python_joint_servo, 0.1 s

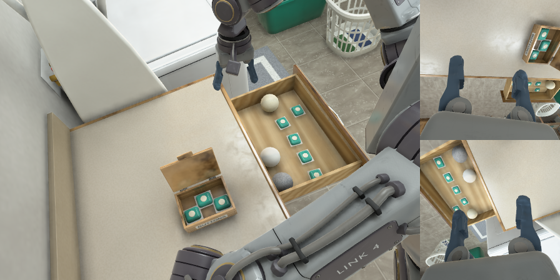R joints 149 18 52 92 61 -55 48, 396 -118 1176, 5 15 -99, 89 43 11, 72. L joints 165 -13 -39 112 -42 -53 -155, 347 307 1158, 10 -3 -99, 41 -91 7, 72. Torso joints 596. Base. Camera 250 331 1675, 28 -48 -83, -95 -24 -18
right.servo_j([2.596, 0.315, 0.909, 1.603, 1.059, -0.954, 0.833])
right.gripper.move(0.072)
left.servo_j([2.884, -0.227, -0.681, 1.958, -0.739, -0.919, -2.703])
left.gripper.move(0.072)
torso.move(0.596)
base.move(0.000, 0.000, 0.000)

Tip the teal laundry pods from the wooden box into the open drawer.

right.servo_j([2.561, 0.337, 0.978, 1.632, 1.045, -0.903, 0.958])
right.gripper.move(0.032)
base.move(0.000, 0.000, 0.001)
